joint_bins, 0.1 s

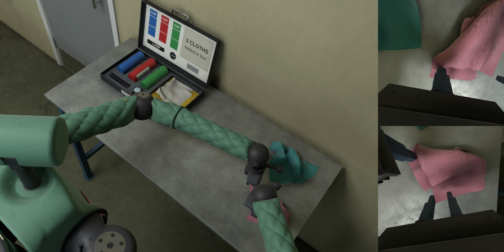R joints 81 82 -94 128 72 -70 41, 598 -440 53, 22 4 -98, 14 -99 -1, 30. L joints 73 -5 -85 79 71 -83 7, 706 -368 25, 4 -16 -99, -97 -26 0, 0. Torso joints 666. Base. Camera -34 -569 1317, 49 37 -79, 64 -77 3

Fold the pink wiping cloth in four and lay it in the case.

128 128 128 128 125 128 128 106 128 129 128 130 127 129 129 93 128 128 128 128
